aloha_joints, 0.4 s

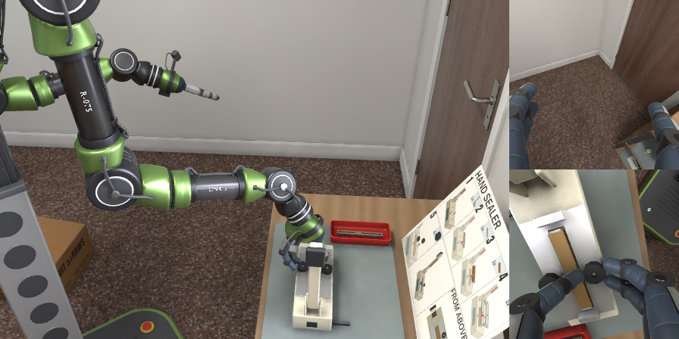R joints 16 -5 84 -30 -50 -131, 441 -365 88, -2 1 -100, -62 78 2, 22, tips 0 -20 144, 12 19 146, -12 19 146. L joints -1 -29 122 39 -38 69, 470 205 300, 78 26 -57, 31 -95 0, 126, tips 0 75 145, 12 -74 147, -12 -74 147. Torso joints 813. Base. Camera -88 -1039 1010, 41 69 -60, 84 -54 -3
[-0.025, -0.509, 2.131, 0.686, -0.671, 1.211, 1.00, 0.000, 0.075, 0.145, 0.012, -0.074, 0.147, -0.012, -0.074, 0.147, 0.271, -0.087, 1.458, -0.518, -0.866, -2.281, 0.17, 0.000, -0.020, 0.144, 0.012, 0.019, 0.146, -0.012, 0.019, 0.146, 0.813, 0.000, 0.000, 0.000]

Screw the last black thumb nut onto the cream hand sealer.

[-0.025, -0.510, 2.131, 0.685, -0.670, 1.212, 1.00, 0.000, 0.075, 0.145, 0.012, -0.074, 0.147, -0.012, -0.074, 0.147, 0.350, -0.123, 1.492, -0.160, -0.680, -2.901, 0.15, 0.000, -0.018, 0.144, 0.012, 0.018, 0.146, -0.012, 0.018, 0.146, 0.813, 0.000, 0.000, 0.000]
